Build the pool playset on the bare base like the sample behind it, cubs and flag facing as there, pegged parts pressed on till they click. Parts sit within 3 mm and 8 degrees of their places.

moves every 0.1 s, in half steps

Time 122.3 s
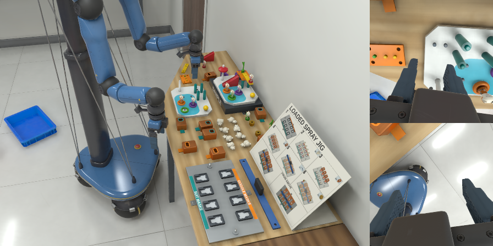C540 R472752517500600500477500403094e415715568 L516751650500600499507499400043e444713677

L571502592500510498500
L584502583500510498500
L594502576502510500500
L610506566502510500500
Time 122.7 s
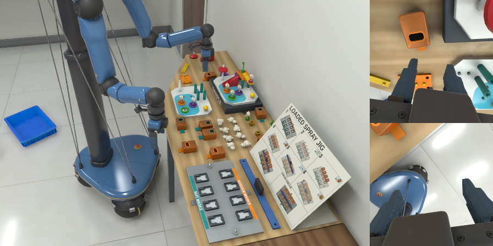C540 R472752517500600500477500403094e415715568 L532752669500600499499499400043e457710680

L619512557502510498500
L612518544502508498500
L597520531500506498500
L565514517500504498500
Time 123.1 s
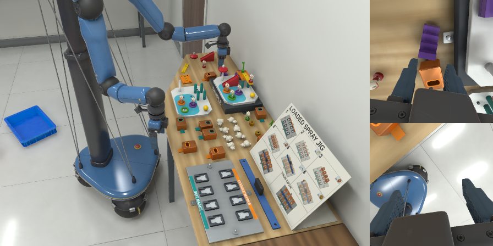C540 R473752517500600500477500403094e415715568 L558756681499600500492499400043e478698682

L533506508
L512502503
L504500500
hold
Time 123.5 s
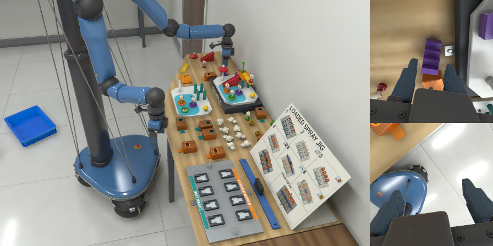C540 R472752517500600500477500403094e415715568 L562757683500600500492500400043e482695683

hold
L500504500
L500512500
L500528500500498500500
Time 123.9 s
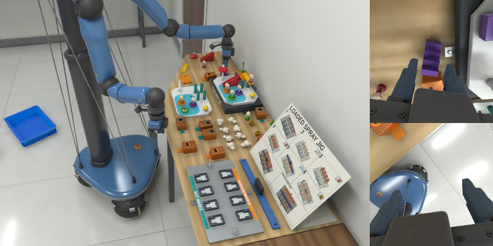C540 R472752517500600500477500403094e415715568 L562758683500600500492500400043e482695683

L500542500
L500550500
L500548500
L500534500
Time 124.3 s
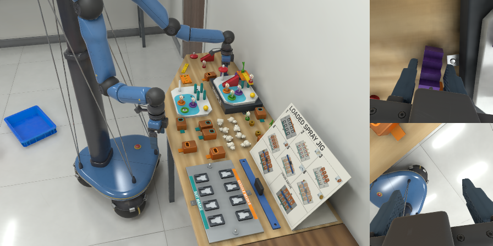C540 R472752517500600500477500403094e415715568 L562767683500600500492500400043e484693683

L500516500
L500504500
hold
L498500500500500500460
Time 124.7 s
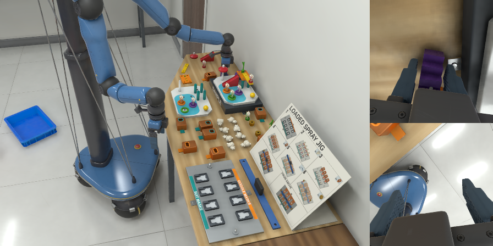C540 R472752517500600500477500403094e415715568 L562770683500600500492500400043e484693683

L500500500500500500460
L500500500500500500460
hold
L500498500500500500490
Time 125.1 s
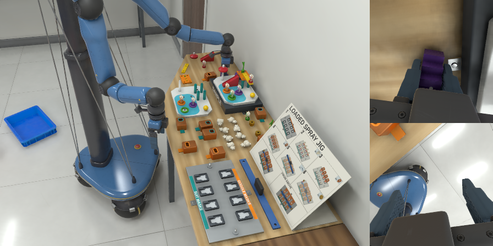C540 R472752517500600500477500403094e415715568 L562771683500600500492500400034e484693683

L500498500500500500490
L500498500500500500490
hold
L500500500
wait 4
L500492500
L498482500
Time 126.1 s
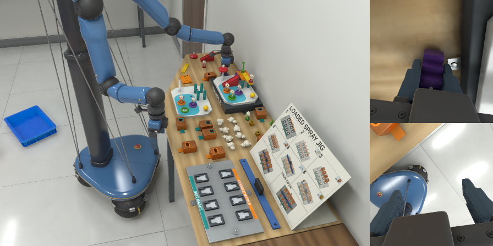C540 R472752517500600500477500403094e415715568 L562769682500600500492500400033e484693683

L492462499500494500500
L482442498500486500500
L464438494500474500500
L449446490500460502500
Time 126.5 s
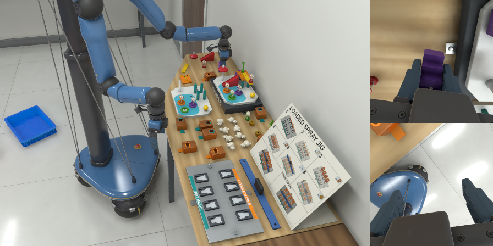C540 R473752517500600500477500403094e415715568 L558759682501600500504500400033e478698683

L437464485500448502500
L432484479500440502500
L432496475500438502500
L437500471500438500500
